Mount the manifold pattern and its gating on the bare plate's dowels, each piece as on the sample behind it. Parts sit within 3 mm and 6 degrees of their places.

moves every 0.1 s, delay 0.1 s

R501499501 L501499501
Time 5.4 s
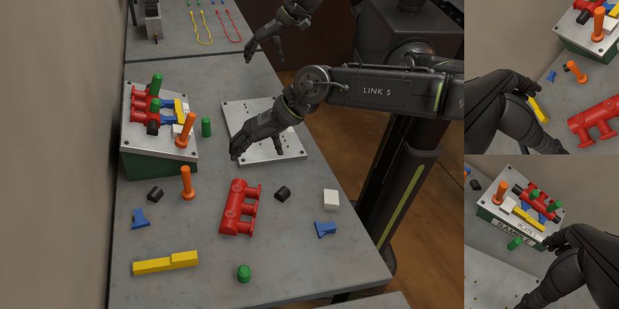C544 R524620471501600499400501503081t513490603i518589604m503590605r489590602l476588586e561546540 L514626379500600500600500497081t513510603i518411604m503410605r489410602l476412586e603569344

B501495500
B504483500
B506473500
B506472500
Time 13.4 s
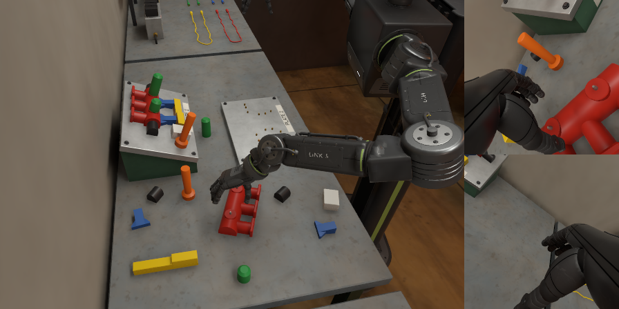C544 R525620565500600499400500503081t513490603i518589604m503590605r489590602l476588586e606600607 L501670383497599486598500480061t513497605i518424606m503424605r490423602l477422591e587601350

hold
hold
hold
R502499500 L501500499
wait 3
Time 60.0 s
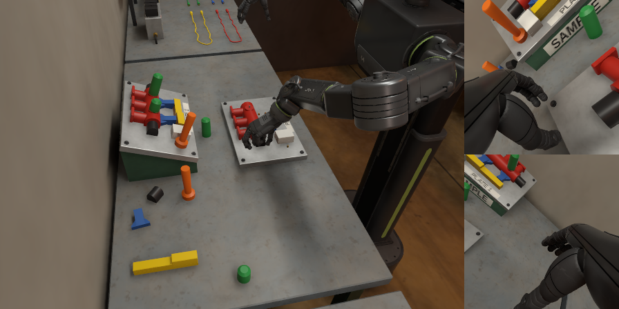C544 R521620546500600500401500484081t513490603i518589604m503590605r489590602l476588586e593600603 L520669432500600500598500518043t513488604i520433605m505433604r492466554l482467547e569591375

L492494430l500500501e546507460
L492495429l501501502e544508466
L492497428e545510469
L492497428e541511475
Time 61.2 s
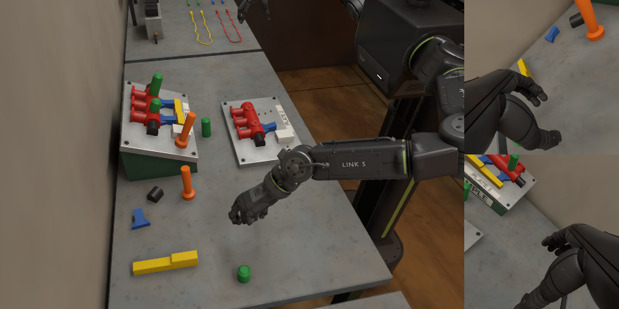C544 R521620546500600500401500484081t513490603i518589604m503590605r489590602l476588586e593601603 L511668363501600501598499518043t513489604i520433605m505432604r492466556l482468550e602597352

L492508436
L493512446
L495514459
L497511475
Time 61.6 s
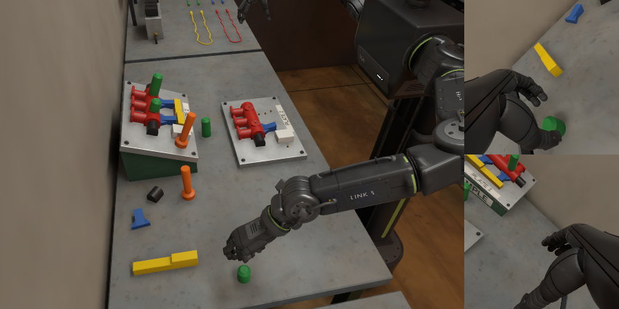C544 R521620546500600500401500484081t513490603i518589604m503590605r489590602l476588586e593601603 L508671343500600501598499519043t513489604i520433605m505432604r492466556l482468550e601600352

hold
hold
hold
hold
hold
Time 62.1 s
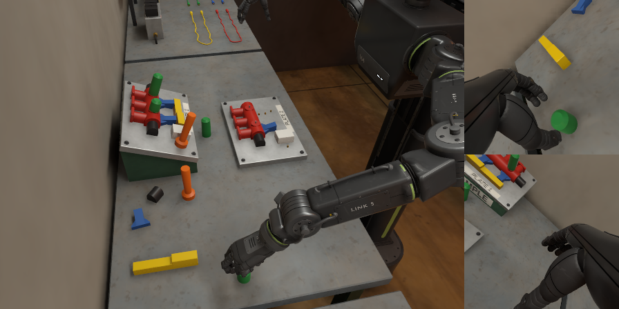C544 R521620546500600500401500484081t513490603i518589604m503590605r489590602l476588586e593601603 L507673338500600500598500519043t513489604i520433605m505432604r492466556l482468550e599603353

hold
hold
L501499502
hold
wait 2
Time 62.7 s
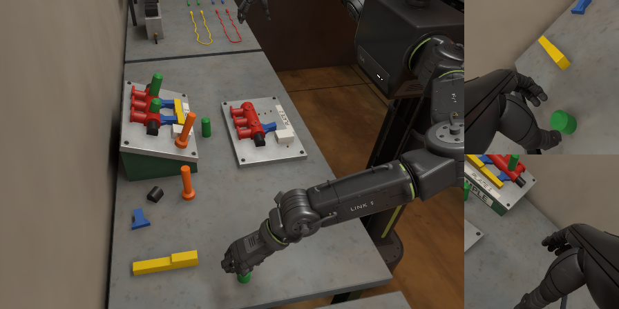C544 R521620546500600500401500484081t513490603i518589604m503590605r489590602l476588586e593601603 L507673339500600500598500519043t513489604i520433605m505432604r492466556l482468550e599602353

hold
L501505501
L501511502
L501517502e491504503
L501520501t500497500i500502500m500502500
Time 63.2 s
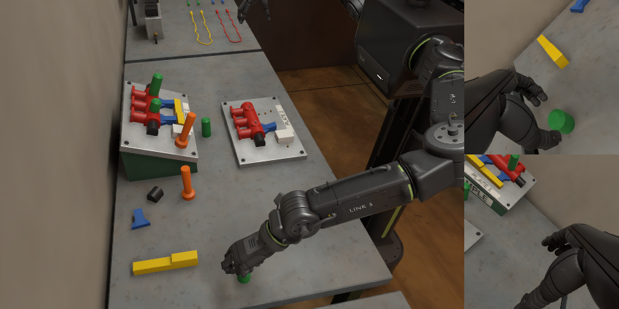C544 R521620546500600500401500484081t513490603i518589604m503590605r489590602l476588586e593601603 L507675339500600500598500519043t513489604i520433605m505432604r492466556l482468550e599603353

L501520501t500492500i500508500m500508500
L501517500t500488500i500512500m500511500
L501511501t500493500i500508500m500508501
Lt500496500i500501500m500501500r500500499
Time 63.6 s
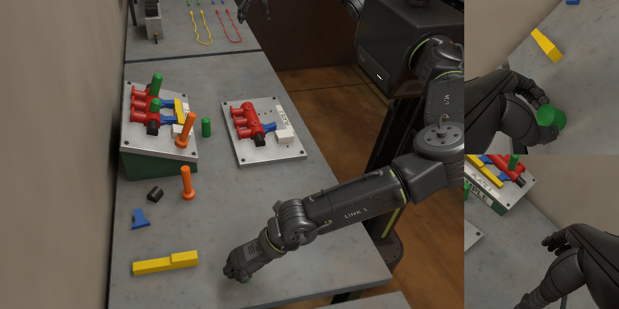C544 R521620546500600500401500484081t513490603i518589604m503590605r489590602l476588586e593601603 L507682339500600500598500519027t513480604i520442605m505441605r492466556l482468550e596605354

Lt501490498i499503499m500502499r500500497l500499499
Lt502483495i499507498m500506497l500500498
Ll501500498
Lt501484496i499509498m500508498r500500498l501500498
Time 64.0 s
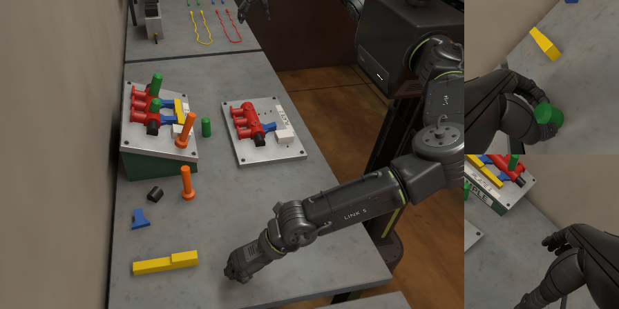C544 R521620546500600500401500484081t513490603i518589604m503590605r489590602l476588586e593601603 L507683339500600500598500519024t513478604i520442605m505441604r492466553l482467548e596606354

Lr500500498l501500498
Lr500500498l500500498
Lr500500498l500500498
hold
L501494502t501484495r500500498l500499498
L502484507
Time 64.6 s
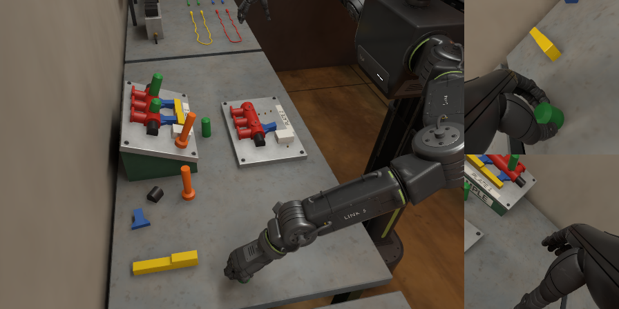C544 R521620546500600500401500484081t513490603i518589604m503590605r489590602l476588586e593601603 L507682339500600500598500519024t513478604i520442605m505441605r492466550l483467545e596606354

L503476519
L505474537m500508497r499499499l500499499
L506476552
L507479562
